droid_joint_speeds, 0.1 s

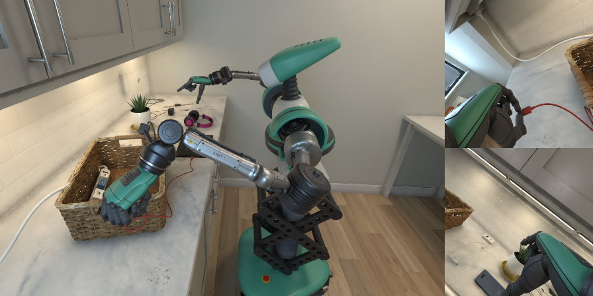R joints -6 95 34 132 58 -41 50, 522 -233 1137, 57 14 -81, 78 22 58, 69, tips 15 -10 124, 15 104 124, 6 44 74, -10 40 66, -21 39 60. L joints 76 86 -39 86 61 -85 36, 488 612 1100, 4 4 -100, -74 -67 -6, 0, tips 18 -35 106, 19 -54 108, 6 -43 69, -10 -41 61, -21 -40 55. Torso joints 218. Base. Camera 255 995 1494, 6 -88 -47, -100 -8 1

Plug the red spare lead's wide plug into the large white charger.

[0.00, -0.01, -0.01, -0.01, 0.01, 0.01, -0.02, 0.28, 0.000, 0.000, 0.000, 0.000, 0.000, 0.000, 0.000, 0.000, 0.000, 0.000, 0.000, 0.000, 0.000, 0.000, 0.000, -0.04, 0.06, 0.00, 0.29, 0.02, -0.08, 0.23, 1.00, 0.000, 0.000, 0.000, 0.000, 0.000, 0.000, 0.000, 0.000, 0.000, 0.000, 0.000, 0.000, 0.000, 0.000, 0.000, 0.000, 0.009, 0.074, 0.01]
